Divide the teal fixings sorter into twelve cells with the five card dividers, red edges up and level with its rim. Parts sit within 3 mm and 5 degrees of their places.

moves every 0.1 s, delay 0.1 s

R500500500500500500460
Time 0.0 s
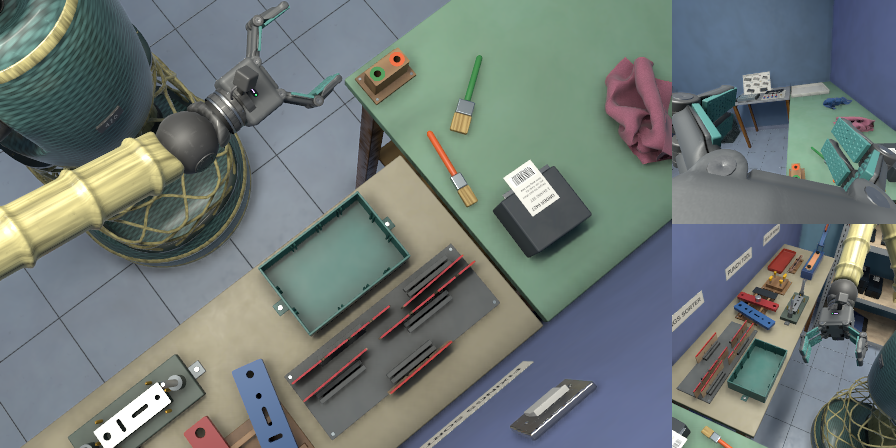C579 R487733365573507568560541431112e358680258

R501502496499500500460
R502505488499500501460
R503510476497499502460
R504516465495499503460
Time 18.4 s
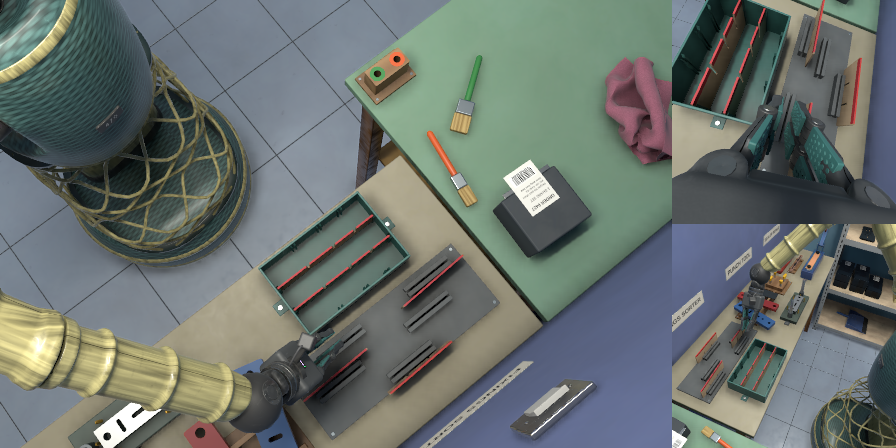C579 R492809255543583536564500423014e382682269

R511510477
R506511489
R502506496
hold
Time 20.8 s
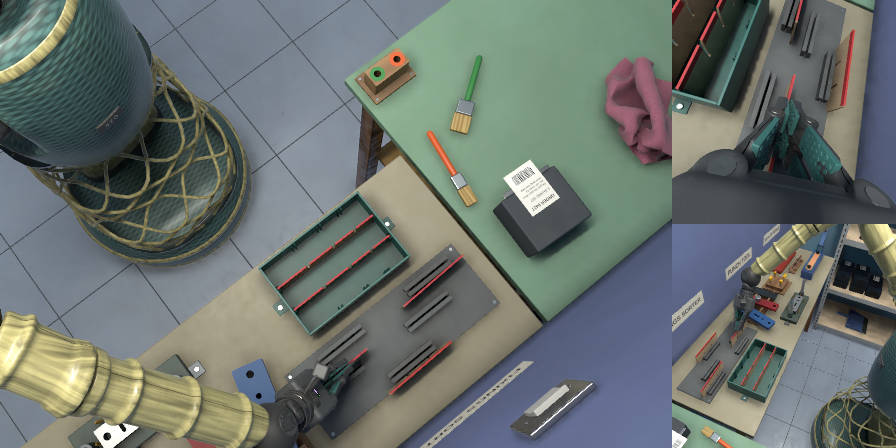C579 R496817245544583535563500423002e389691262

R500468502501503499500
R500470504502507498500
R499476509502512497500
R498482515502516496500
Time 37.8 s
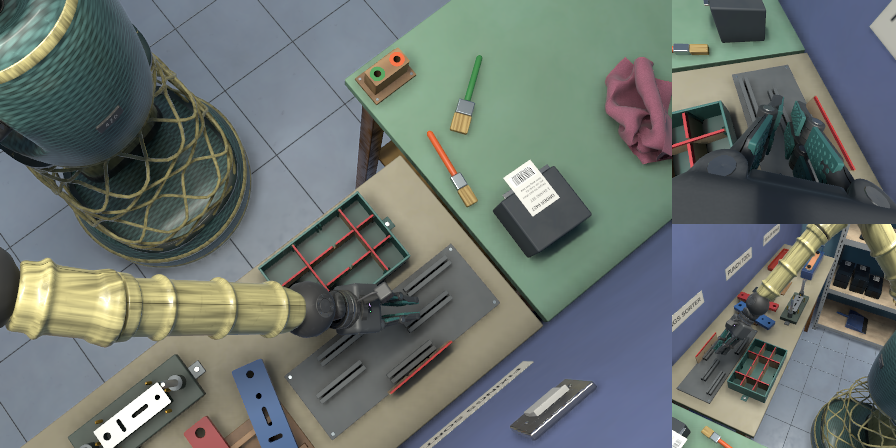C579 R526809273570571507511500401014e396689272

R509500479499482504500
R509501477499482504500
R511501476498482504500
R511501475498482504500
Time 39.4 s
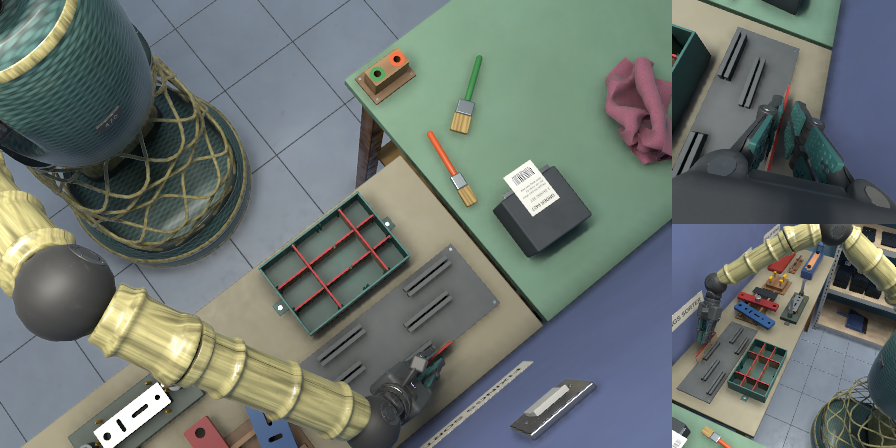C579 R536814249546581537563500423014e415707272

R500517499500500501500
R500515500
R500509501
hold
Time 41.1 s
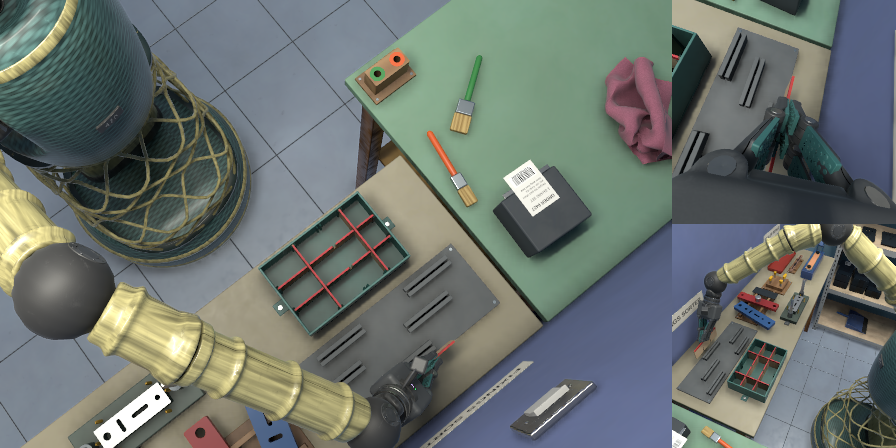C579 R536811249545581537563500422002e415706272

R492474513502511496500
R487481519503515494500
R485488522504517494500
R485494522503517494500
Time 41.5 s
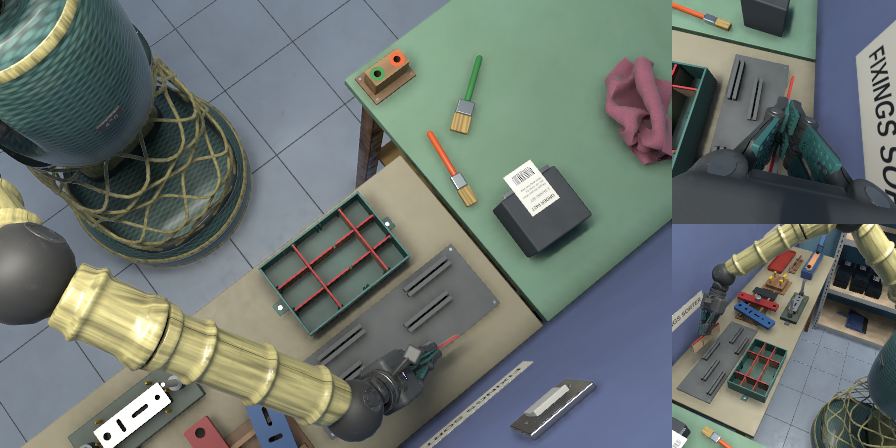C579 R533799254556577531549499413002e406693276

R486499522502517495500
R486500522502518495500
R486499520502518496500
R486499519501518496500
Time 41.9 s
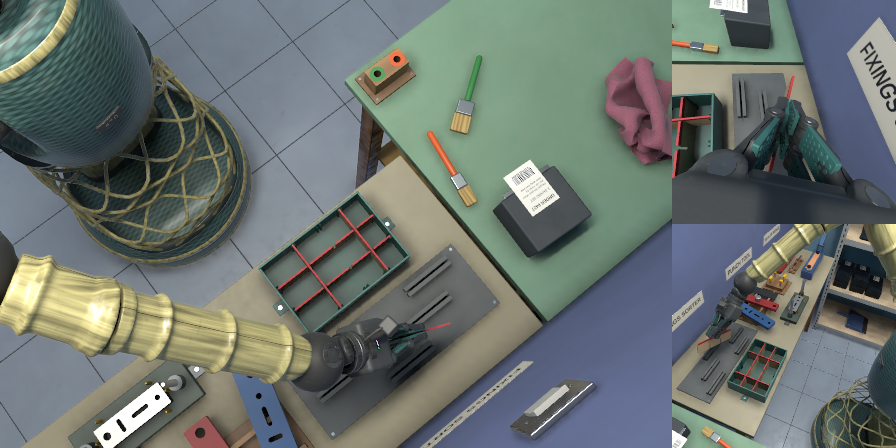C579 R526798263569570517524499403002e394685274

R486500520500518497500
R486501519500518498500
R486500519500519499500
R487500519500519500500e498497502
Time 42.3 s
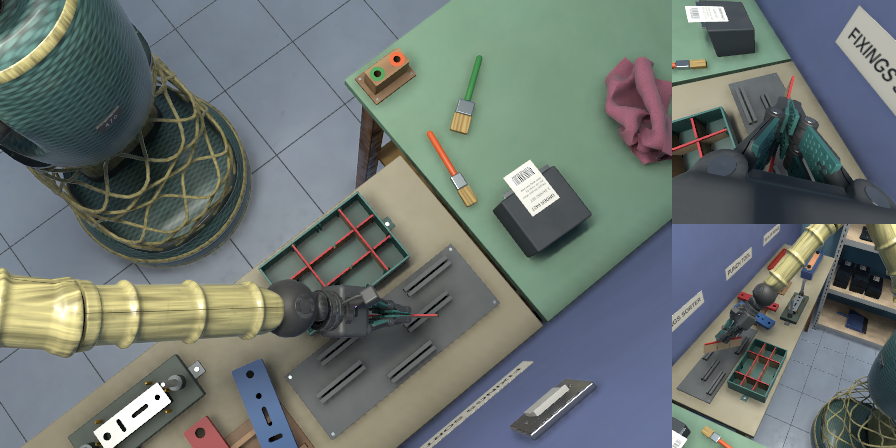C579 R520798272574567497497500400002e384685265

R487500520500519502500e506489517
R487500521501519503500e510485526
R486500520501519503500e513482534
R486500520501518504500
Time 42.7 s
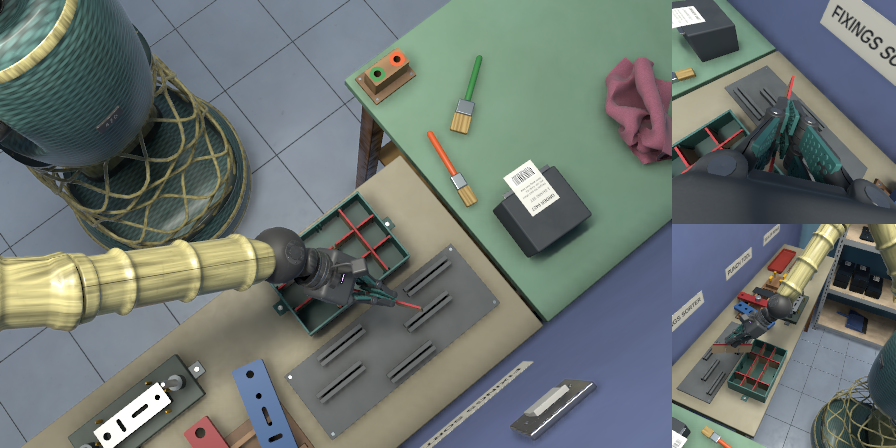C579 R514798280570568477469500405002e384682269

R485500521502518505500
R485501522503519505500
R484502522504518505500
R484504523504517506500
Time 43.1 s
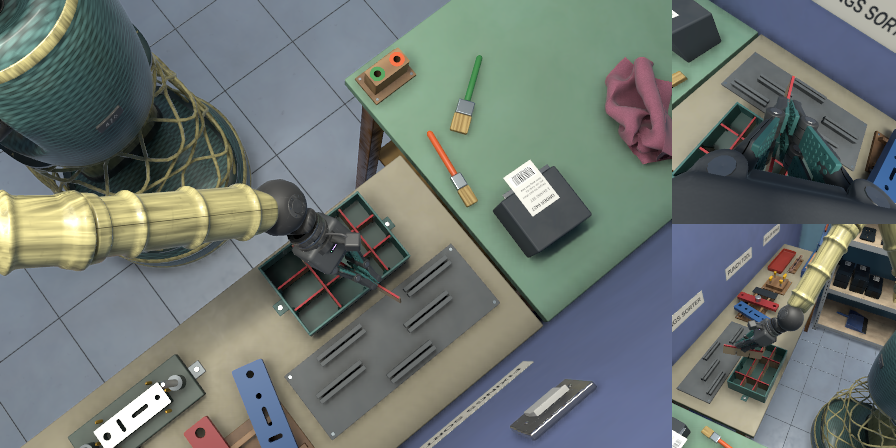C579 R507798289557573462444501417002e390675285

R484511522504517506500
R487517521504515505500
R492518513504511503500
R497515505503506502500
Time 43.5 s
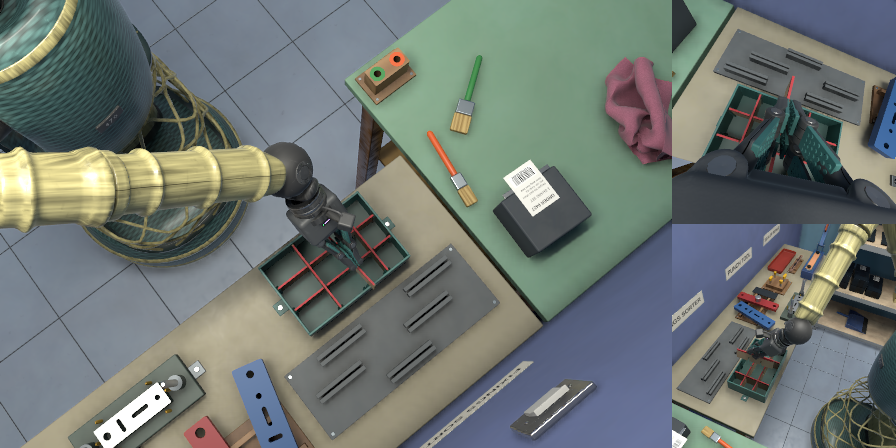C579 R501802298541579454425500434002e396674294

R499509501501503501500
R500502501500501500500
hold
R500499500
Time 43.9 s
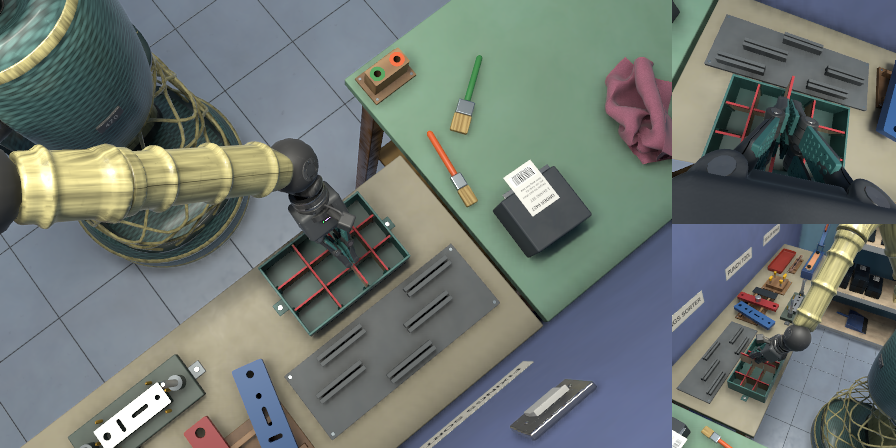C579 R500807299537580453421500439002e399676295

hold
hold
R500503500
R500506500500499500500
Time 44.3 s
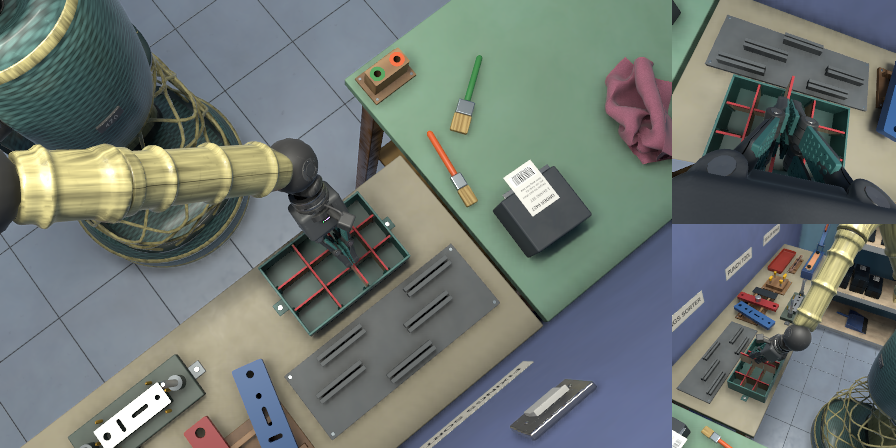C579 R500807299537580453421500438002e399676295

R500510499
R500512500
R500515500
R500518500
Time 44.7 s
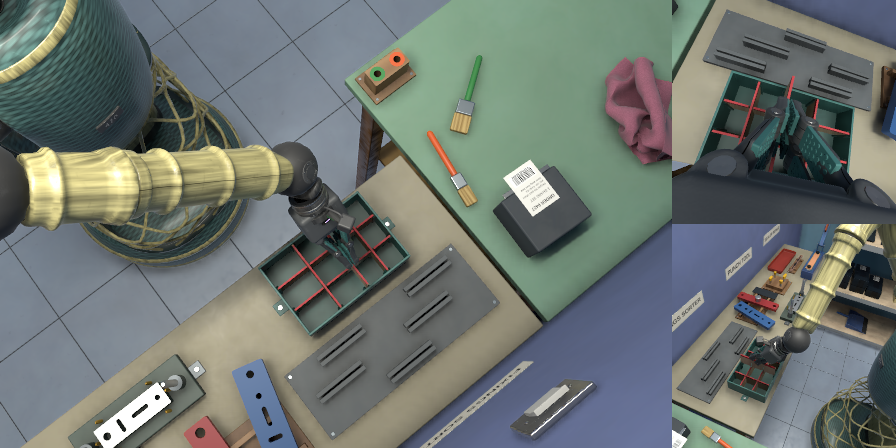C579 R500810299537580454422500438002e401677295

R500522500
R500523500e515510504
R500520500e513509504
R500513500
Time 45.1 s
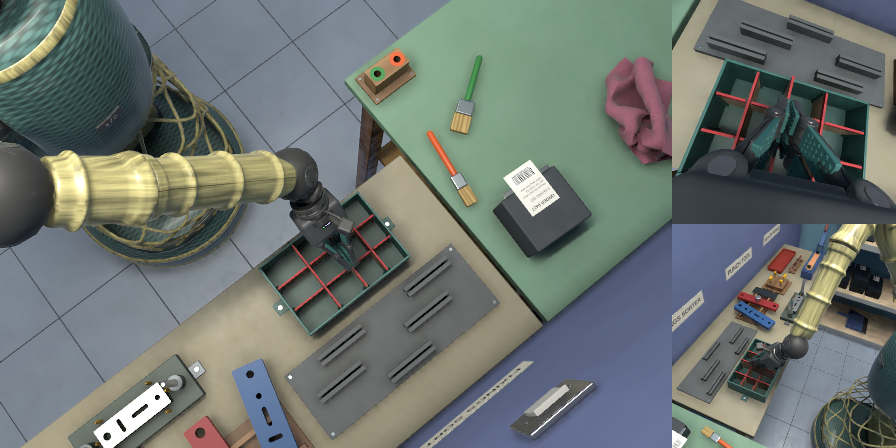C579 R500819299537580454422501438002e406681296

R500506500
hold
hold
R500502500500500500511
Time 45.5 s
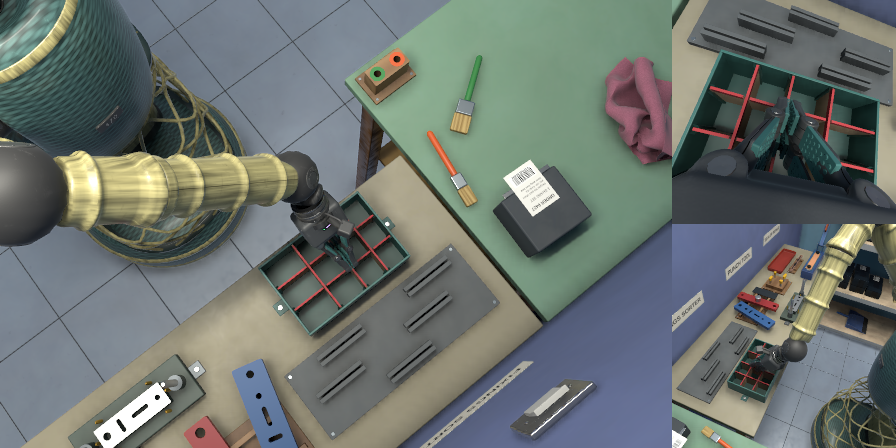C579 R500822299537581454422501438002e408683296

hold
hold
hold
R500495501
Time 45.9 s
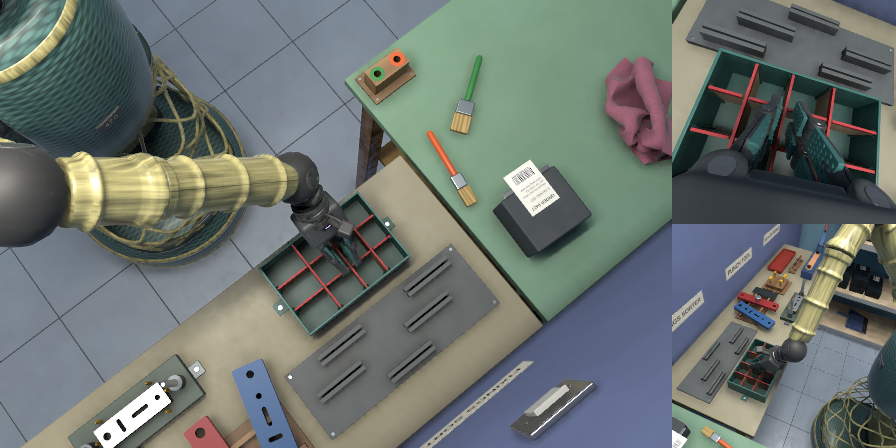C579 R500823299537581454422501438017e409683296

R500489501
R500481500
R499473501
R496467506
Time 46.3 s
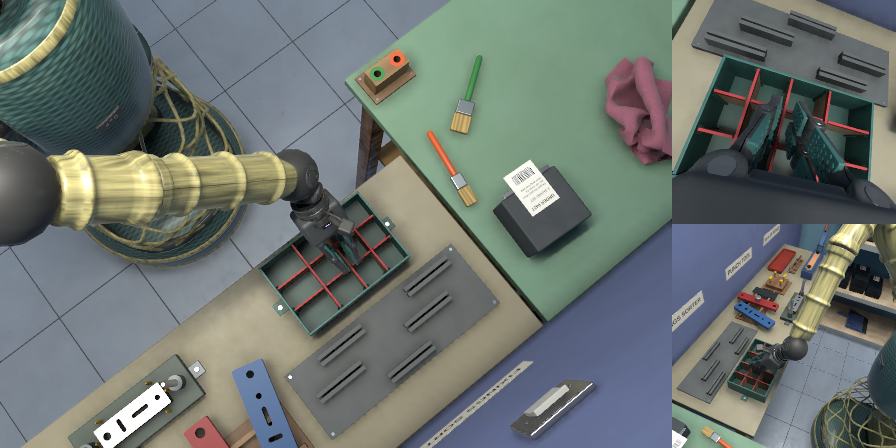C579 R500819299537581454422501438017e406681296

R490463512
R487464516
R486467518
R488475516
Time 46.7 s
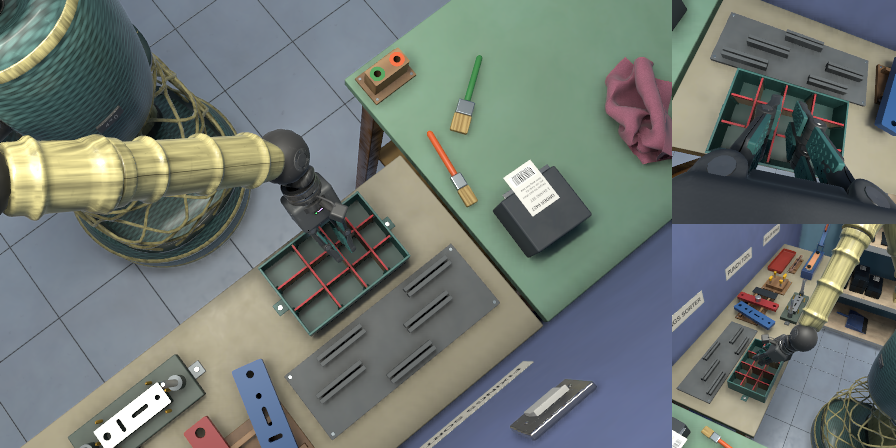C579 R496803304538580454422501438017e395673297

R492483512e487490507
R496491506e493494505
hold
hold
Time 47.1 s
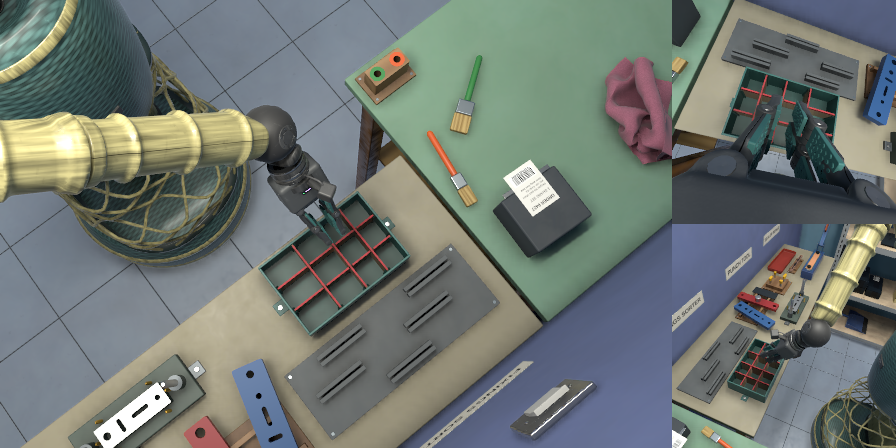C579 R492795309537580454422501438017e389668300

hold
hold
hold
hold
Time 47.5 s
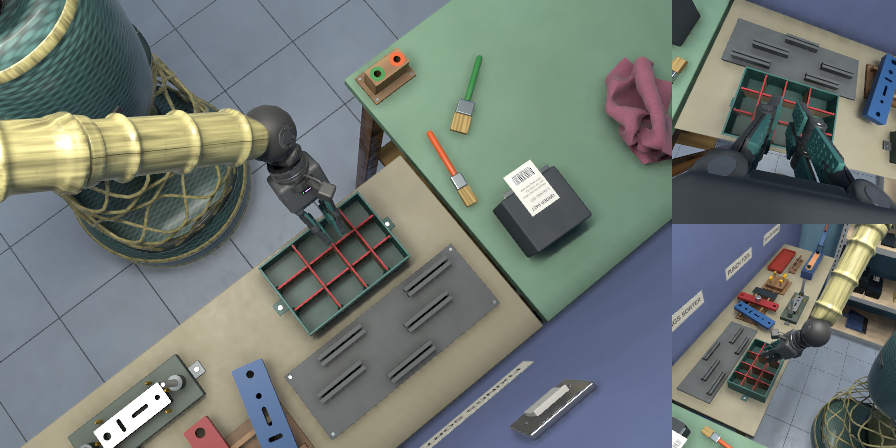C579 R492795309537580454422501438017e389668300

hold
hold
hold
hold
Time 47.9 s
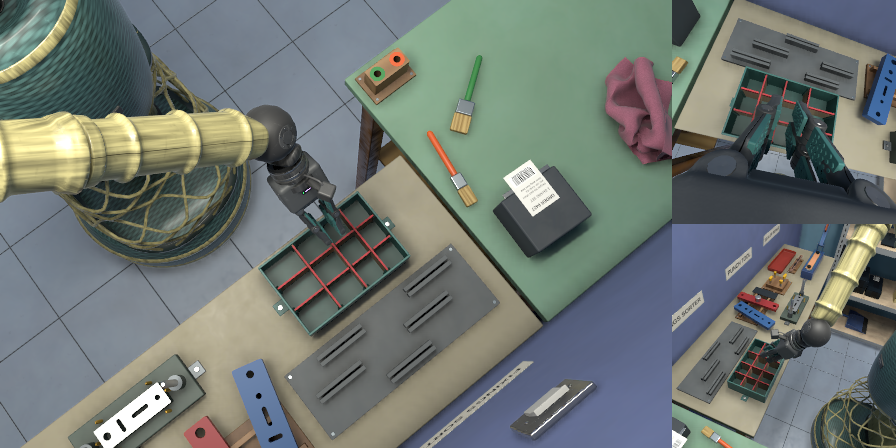C579 R492795309537580454422501438017e389668300

hold
hold
hold
hold
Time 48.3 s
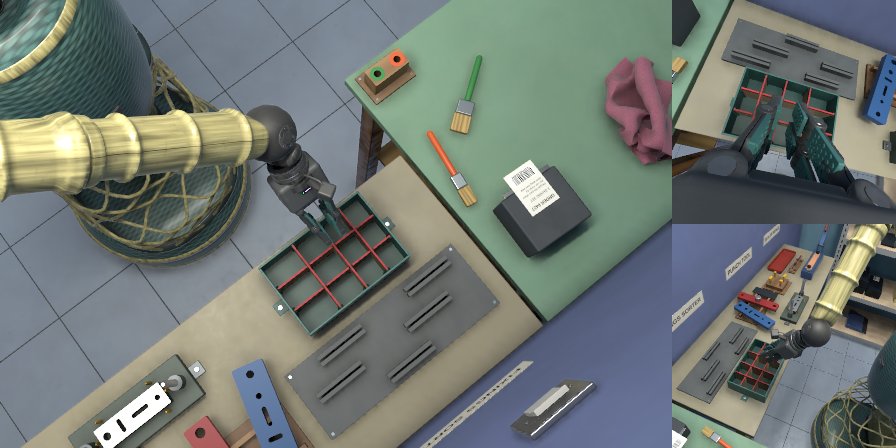C579 R492795309537580454422501438017e389668300

done
